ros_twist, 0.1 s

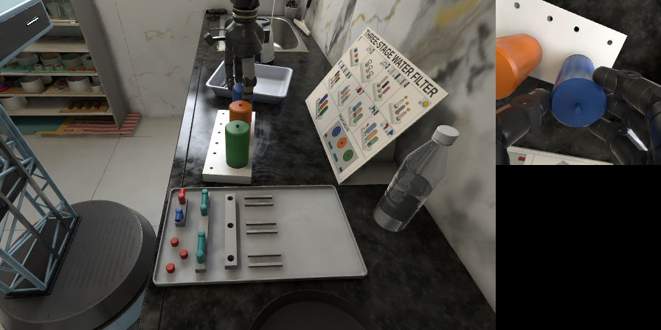R 689 95 145, 0 1 -100, -15 99 1, 55, tips 0 -40 176, 30 23 178, 0 38 178, -30 22 178. Base. Camera 618 -618 516, 9 72 -69, 99 -10 3

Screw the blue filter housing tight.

twist: {linear: {x: 0.007, y: -0.005, z: -0.002}, angular: {x: -0.03, y: -0.01, z: -2.04}}
gripper: {position: 0.040}
thumb: {thumb_x: 0.000, thumb_y: 0.000, thumb_z: 0.000}
index: {index_x: 0.000, index_y: 0.000, index_z: 0.000}
middle: {middle_x: 0.000, middle_y: 0.000, middle_z: 0.000}
ring: {ring_x: 0.000, ring_y: 0.000, ring_z: 0.000}
cmd_vel: {linear: {x: 0.000, y: 0.000}, angular: {z: 0.00}}
